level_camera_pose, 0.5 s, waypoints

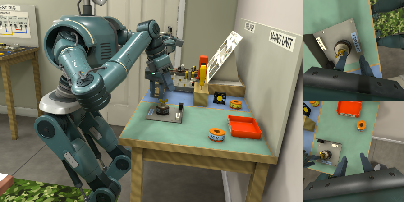R 76 272 913, 40 91 11, 26 0 -96, 40. L 40 391 1137, 1 100 0, -75 1 66, 38. Base. Camera 1267, 2 34 94, 100 -5 0
R519568478540591511526500404040 L510598534501600500425501566038 B500500500

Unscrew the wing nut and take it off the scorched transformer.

L514597529501600500445500583038
